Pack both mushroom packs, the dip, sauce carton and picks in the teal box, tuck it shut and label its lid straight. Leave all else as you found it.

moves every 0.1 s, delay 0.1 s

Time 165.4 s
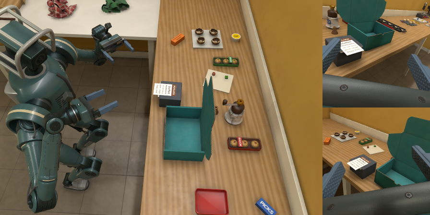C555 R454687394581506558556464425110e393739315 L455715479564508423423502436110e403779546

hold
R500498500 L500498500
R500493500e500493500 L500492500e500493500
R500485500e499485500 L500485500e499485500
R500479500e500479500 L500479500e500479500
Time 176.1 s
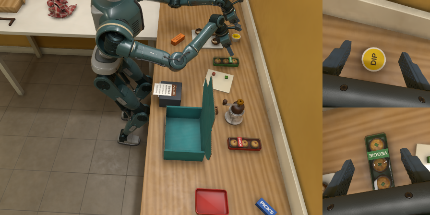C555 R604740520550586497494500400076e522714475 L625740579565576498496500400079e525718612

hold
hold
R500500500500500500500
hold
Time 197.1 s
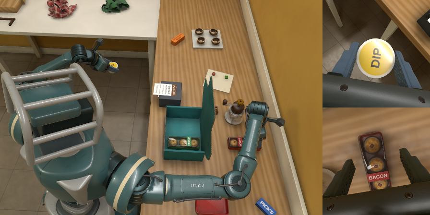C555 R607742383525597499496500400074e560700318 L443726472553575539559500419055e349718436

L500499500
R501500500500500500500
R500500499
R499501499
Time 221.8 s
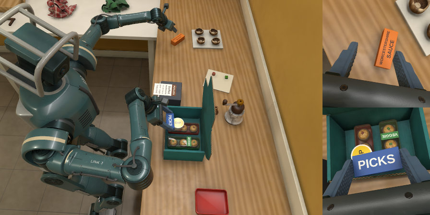C555 R513727393565576499499500400073e482683319 L521741571543575550576500435059e425704530

B498515482
B499509489
B499504496
hold
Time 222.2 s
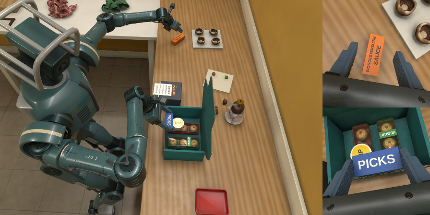C555 R512727394565576497495500400073e478683320 L527741571545575548574500432059e429704533

hold
hold
hold
R510502500 L502509502
R521504500 L504518503500500500496
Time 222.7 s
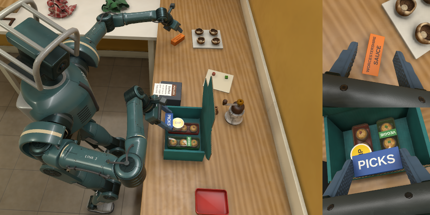C555 R514727394565576497496500400073e478683320 L527742571545575548574500432059e429705533

R535508501 L507527504
R544510501 L507530504500501500500
R550511501 L505530504500501500496
R550512501 L503526503
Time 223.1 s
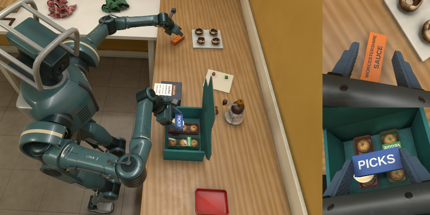C555 R528730394565576496495499400073e479687322 L529753573545575548573500432052e432710532

R540518501501500499500 L502521502500500500496
R527526500 L501517501
R514531500e502515505 L500509500500500500496
R504532500e501512503
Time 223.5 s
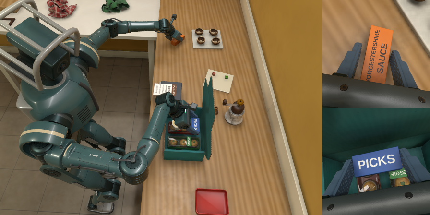C555 R544740394565576497495500400073e481693326 L530761574545576548573500431044e433712531

R500526500e500511501 L500500500500500500496
R499518500
R500512501 L501499500500500500496
R500510501
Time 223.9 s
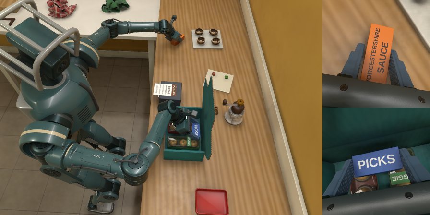C555 R544750394566575497495500400073e481697326 L530761574545576548573500431036e434712530

R500506500 L500500500500500500496
hold
hold
R499501500500500500512 L500490500
